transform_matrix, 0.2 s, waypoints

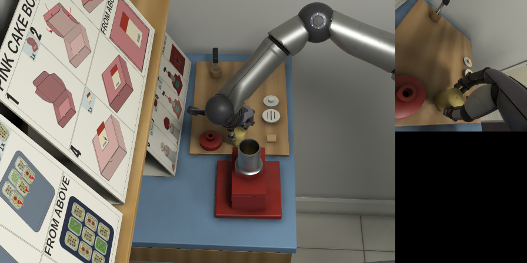R 494 -244 55, -1 0 -100, -63 -78 0, 34, tips 12 13 105, 20 59 106, 5 60 105, -9 34 56. Base. Camera 615 860 1352, -1 -65 -76, -100 7 -4
matrix: 0.776 -0.631 -0.006 0.494 -0.631 -0.776 0.001 -0.244 -0.005 0.003 -1.000 0.055; gripper: 0.034; thumb: 0.012 0.013 0.105; index: 0.020 0.059 0.106; middle: 0.005 0.060 0.105; ring: -0.009 0.034 0.056
base: 0.000 0.000 0.000

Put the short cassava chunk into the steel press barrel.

gripper: 0.018; thumb: 0.013 0.021 0.103; index: 0.019 0.058 0.105; middle: 0.005 0.056 0.104; ring: -0.009 0.034 0.054
